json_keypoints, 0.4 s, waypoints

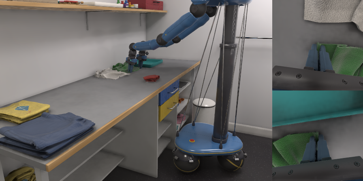R 702 -118 814, 17 0 -99, -99 0 -17, 8. L 702 85 815, 17 0 -99, 99 0 17, 8. Base. Camera -341 1951 1273, 45 -85 -29, -89 -46 -2
{"right": {"points": [681.9, -118.5, 932.7, 715.9, -118.1, 816.7, 688.2, -118.0, 812.0]}, "left": {"points": [681.8, 85.2, 933.2, 715.5, 84.7, 817.2, 687.9, 84.8, 812.5]}, "base": [0.0, 0.0, 0.000]}

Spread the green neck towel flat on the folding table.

{"right": {"points": [683.4, -119.1, 929.9, 714.7, -118.6, 813.4, 691.9, -118.6, 809.6]}, "left": {"points": [683.1, 85.5, 930.1, 714.1, 84.9, 813.6, 691.4, 85.0, 809.8]}, "base": [0.2, -0.2, 0.000]}
